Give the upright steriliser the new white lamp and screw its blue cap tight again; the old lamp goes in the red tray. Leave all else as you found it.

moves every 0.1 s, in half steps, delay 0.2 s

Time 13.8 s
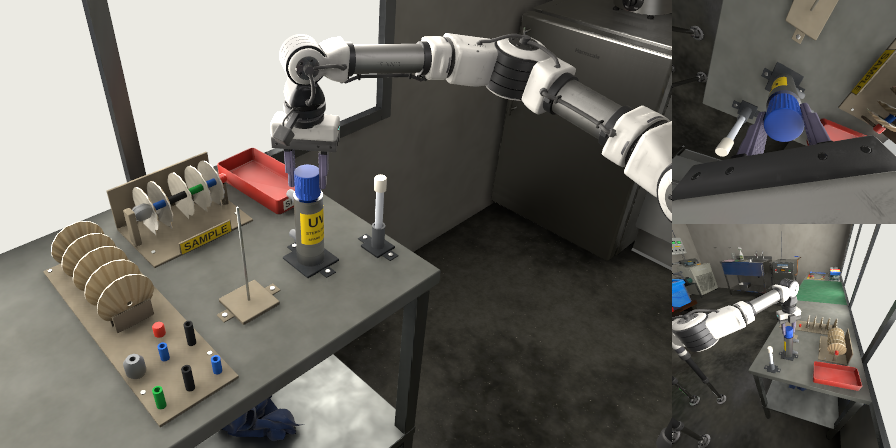C537 R486656484500600501400500503045e575606500

R498498504500390502500
R498498504500390502500
R498498504500392502500
R498498504500392502500
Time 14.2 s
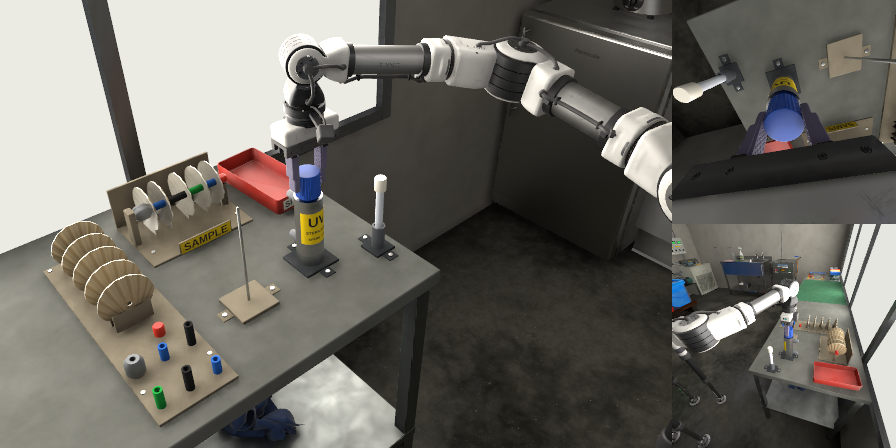C537 R486655484500600500422500438045e575608500

R498498504500398502511
R498498504498434502500
hold
R500500500
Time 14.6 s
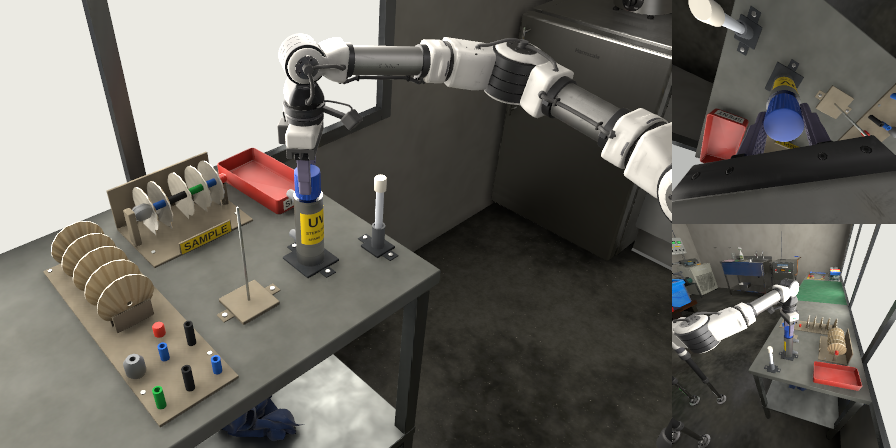C537 R486655484501600500495501400045e575609500

R500500498500506500500
R500500498500542500500
R500500500500582500500
R500500502500602500500e498500500
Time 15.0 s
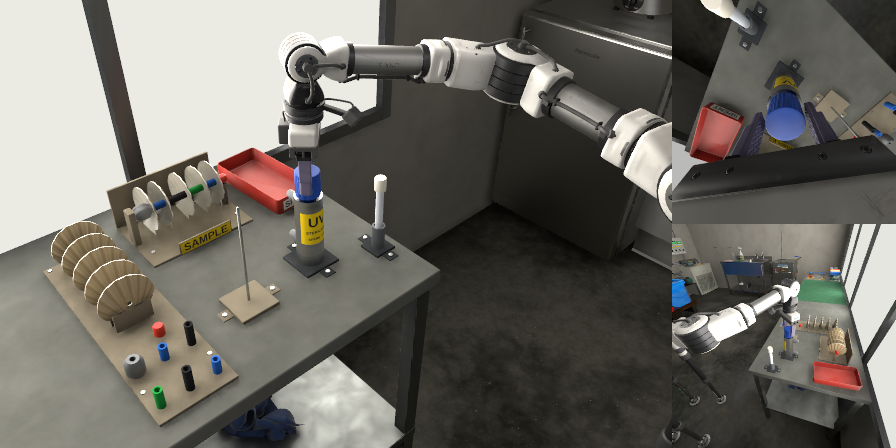C537 R486655485500600500494500400056e575609500

R500500500500606498500
R500500498500606498500
R500500500500606500500
R500500500500606500500
